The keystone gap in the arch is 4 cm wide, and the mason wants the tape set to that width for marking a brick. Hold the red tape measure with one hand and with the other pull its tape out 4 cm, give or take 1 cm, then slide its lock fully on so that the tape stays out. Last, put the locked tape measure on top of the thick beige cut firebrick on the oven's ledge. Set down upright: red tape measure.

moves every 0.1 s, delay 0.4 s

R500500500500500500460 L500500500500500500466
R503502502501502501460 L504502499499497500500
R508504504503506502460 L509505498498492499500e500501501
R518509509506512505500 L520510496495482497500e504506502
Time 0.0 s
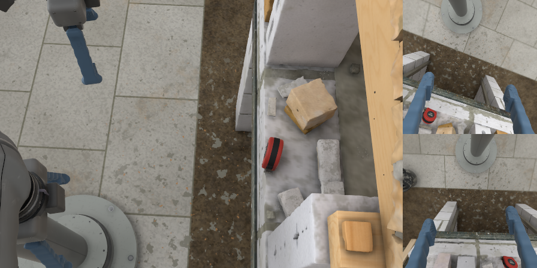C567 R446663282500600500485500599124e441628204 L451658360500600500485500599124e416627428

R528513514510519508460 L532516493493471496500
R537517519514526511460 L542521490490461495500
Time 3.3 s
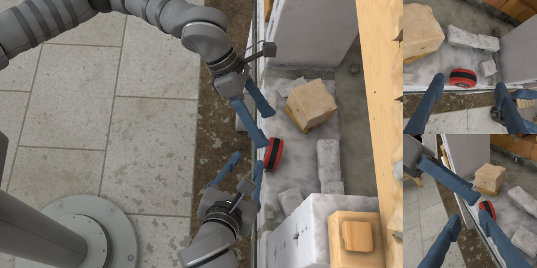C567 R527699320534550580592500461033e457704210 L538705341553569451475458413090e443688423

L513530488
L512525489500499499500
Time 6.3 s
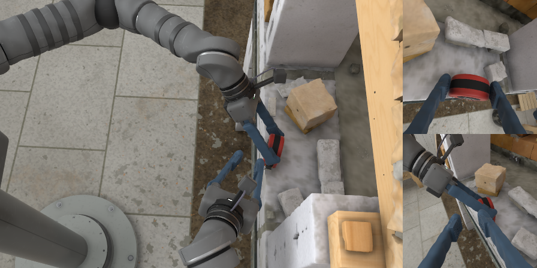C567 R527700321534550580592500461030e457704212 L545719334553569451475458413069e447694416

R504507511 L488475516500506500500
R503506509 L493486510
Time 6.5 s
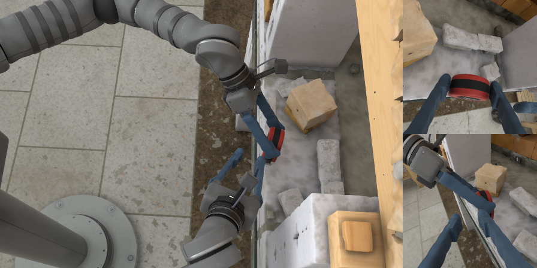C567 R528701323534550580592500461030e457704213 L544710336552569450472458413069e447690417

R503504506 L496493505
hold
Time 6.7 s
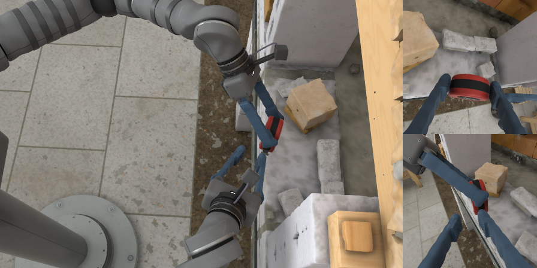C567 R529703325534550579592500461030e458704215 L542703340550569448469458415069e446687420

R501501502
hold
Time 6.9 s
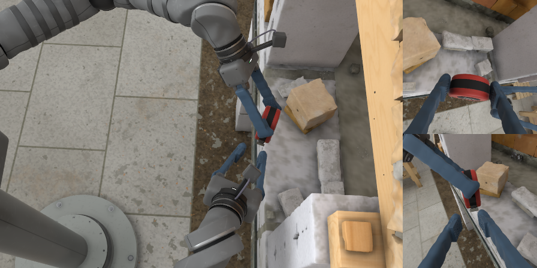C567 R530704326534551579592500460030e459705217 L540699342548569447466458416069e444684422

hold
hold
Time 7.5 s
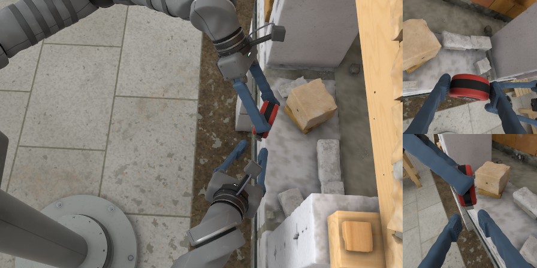C567 R531705329534551579592500460030e459705218 L538697344547570445465458416069e444684423

R507506516
R506505515
R504503511
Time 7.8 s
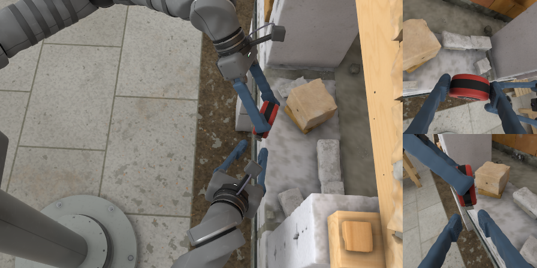C567 R531705329534551579592500460030e459705218 L538697344547570445465458416069e444684423

R503501506
R501500503
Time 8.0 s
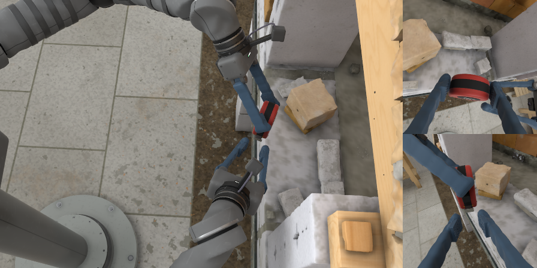C567 R532706331534550580592500460030e459705220 L538697344547570446465458416069e444684423

hold
R500500500501500500471
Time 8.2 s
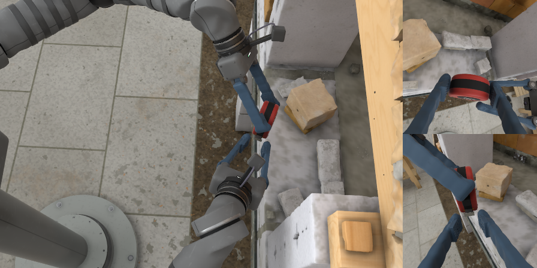C567 R533707333534550580592500461030e460706222 L538697344547570446465458416069e444684423

hold
hold
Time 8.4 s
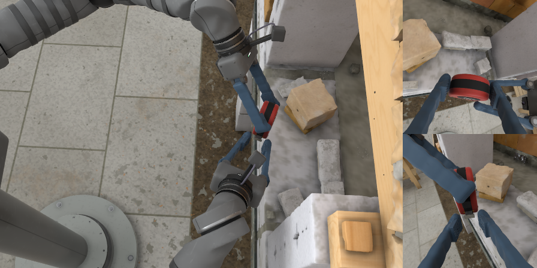C567 R533707335534550580592500460030e460706224 L538697344547570445465458416069e444684423

hold
hold
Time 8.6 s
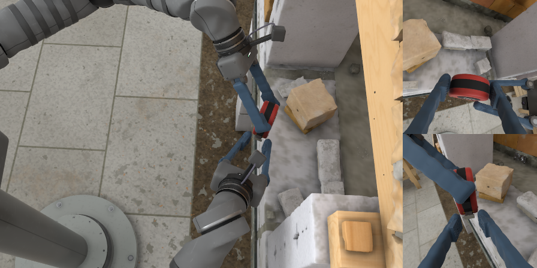C567 R533707335535550580592500460030e460706224 L538697344547570446465458416069e444684423

hold
hold
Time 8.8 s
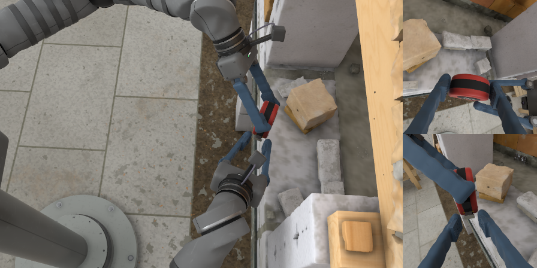C567 R533707335534549580592500460030e460706224 L538697344547570445465458416069e444683423

hold
R498500498 L500500500500501500504
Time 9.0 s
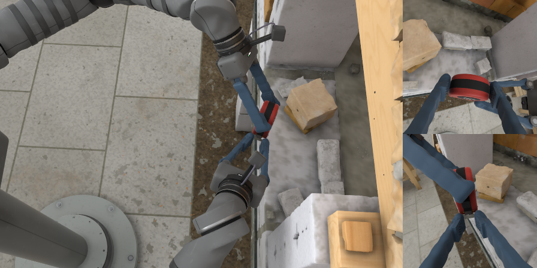C567 R533707335535549580592500460017e460706224 L538697344547570445465458416069e444683423

R497500494
R495500488
R493500483e495505486 L500499501500500500500
R491500480e494506484
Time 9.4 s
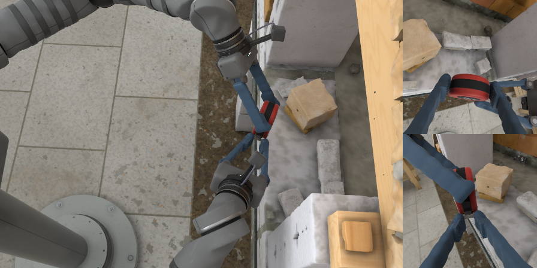C567 R533707335535549580592500460017e460706224 L538697344547570446465458416069e444683423

R491500480
R492500483
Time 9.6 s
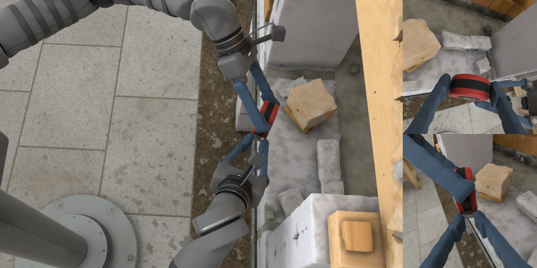C567 R533707334535549580592500460017e460706223 L538697344547569445464458417069e444684423

R494500487
R496500491 L500500500502500499500
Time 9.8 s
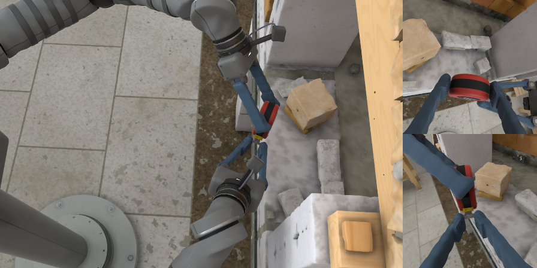C567 R532707332535549580592500460017e459707221 L538697344546569445464458417069e444684423

L500501500504500498500
L500502499508500497500
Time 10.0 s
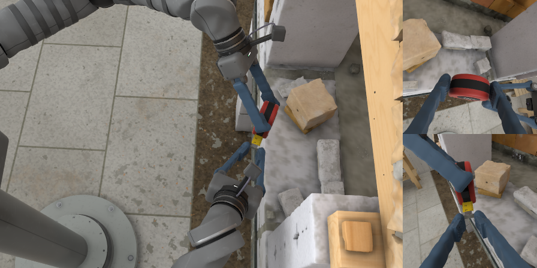C567 R531707329535549580592500460017e458708218 L538697344547569445465458417069e444684423

L499503498511500495500
R500498500 L499505498513500494500
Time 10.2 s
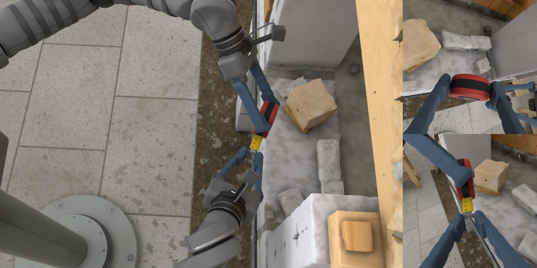C567 R530707326535549580592500460017e457708216 L538697344547569445464458417069e444683423

L499505498514500494500
L500505499513500495500
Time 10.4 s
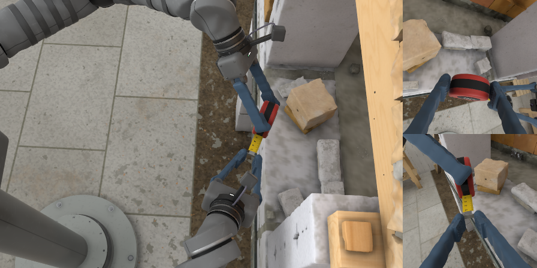C567 R529708325535549580592500460017e457709215 L538697344547570446464459416069e444683423

L500504499511500496500
hold
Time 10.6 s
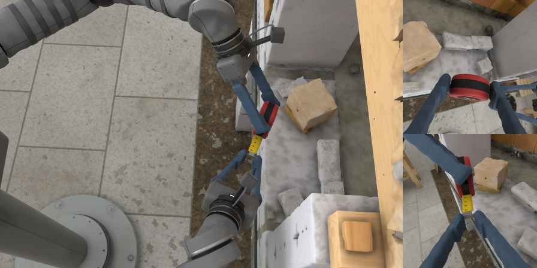C567 R529708325534549580592501460017e457709215 L538697344548571449463463414069e444682422

hold
hold
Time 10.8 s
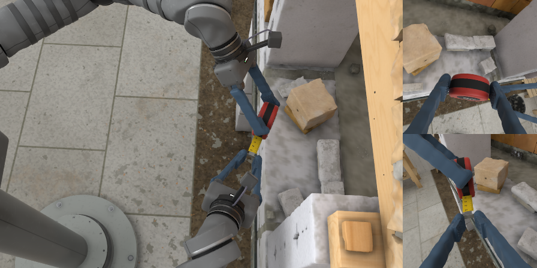C567 R529708325534549580592500460017e457709215 L538698343551573454462470412069e444681422

hold
L500501500501500500490
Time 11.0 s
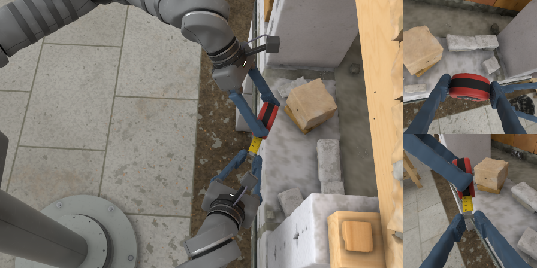C567 R529708325534549580592500460017e457709215 L538698343552574458462476411068e445679422

R500498500500499500525 L500500500500500500500
hold
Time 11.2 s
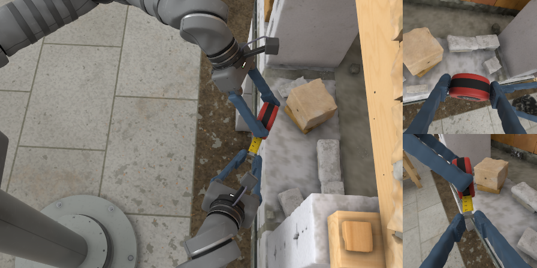C567 R529708325534549580592500460017e457709215 L538698343553574459462478410068e445679422

hold
R500500500500500500500
hold
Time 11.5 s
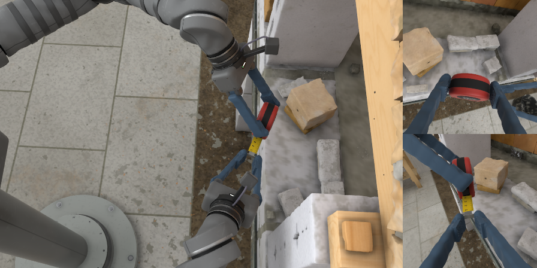C567 R529708325534549580592500460017e457709215 L538698343553574459462478410068e445679422

hold
R499501499 L501498501
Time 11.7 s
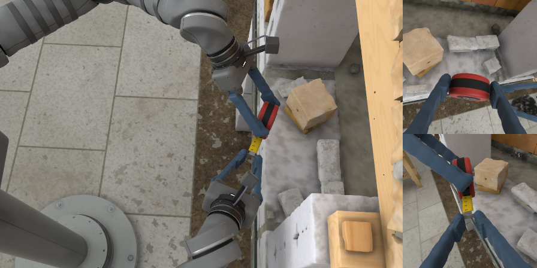C567 R529707325534549580592500461017e457708215 L538698343553574459462478410068e445679422

R497501497 L507497504499498500500
R493500494 L515496510499494500500
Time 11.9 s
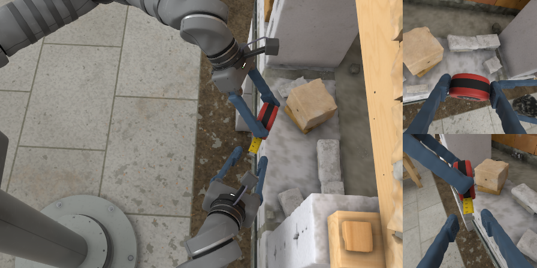C567 R529707325534549580592500461042e457708215 L538698343553575460462479410068e445679422

R487501488 L529495519499489500500
R482500483 L541495527500483499500
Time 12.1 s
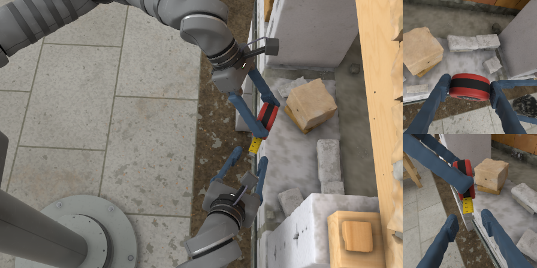C567 R529707325534549580592500461042e457708215 L538698343553575460461479410068e445679422

R478500479 L551496532500480499500
R477500478 L554497535500478499500
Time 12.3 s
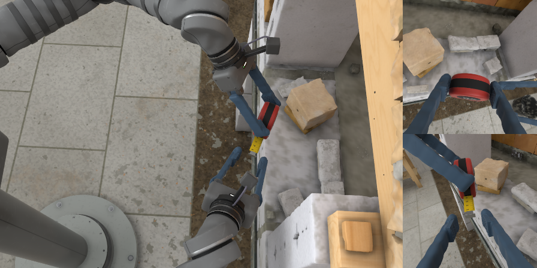C567 R529707325534549580592500461042e457708215 L539698344553574460462478410068e445679421

R480501482 L553500535500478499500
R485501486 L549502533500479498500
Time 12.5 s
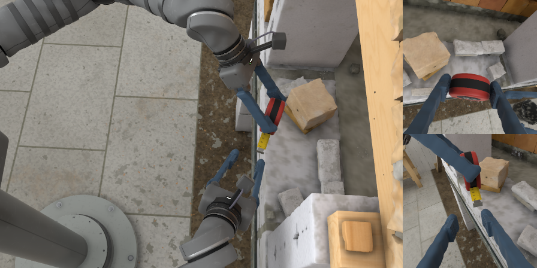C567 R527707324534549580592500461042e456709213 L542698346555574462466478409068e446678420

R491500492 L540502527500483498500
L529502520500488499500
